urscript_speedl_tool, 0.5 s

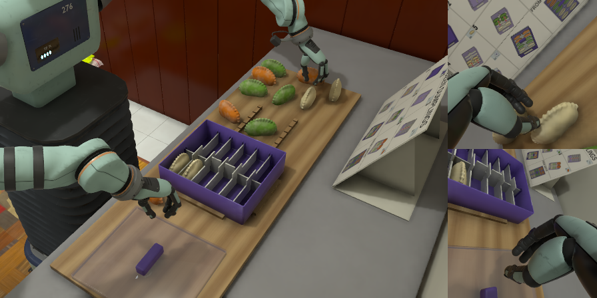R -122 714 577, 0 100 0, 94 0 33, 15, tips 13 26 105, 18 53 106, 3 53 105. L 259 740 1086, 0 100 0, -85 0 53, 14, tips 13 -26 105, 18 -52 105, 3 -53 105. Base. Camera 842, 1 68 73, 100 -1 0

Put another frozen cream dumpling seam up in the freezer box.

speedl(in_tool([0.000, 0.000, 0.000, 0.00, 0.00, 0.00]), a=5) # right
rq_move(209) # right
set_thumb([0.000, 0.000, 0.000]) # right
set_index([0.000, 0.000, 0.000]) # right
set_middle([0.000, 0.000, 0.000]) # right
speedl(in_tool([0.000, 0.000, 0.045, 0.00, 0.00, 0.00]), a=5) # left
rq_move(214) # left
set_thumb([0.001, -0.003, 0.000]) # left
set_index([0.000, 0.002, 0.000]) # left
set_middle([0.000, 0.003, 0.000]) # left
set_base([0.000, 0.000, 0.000])
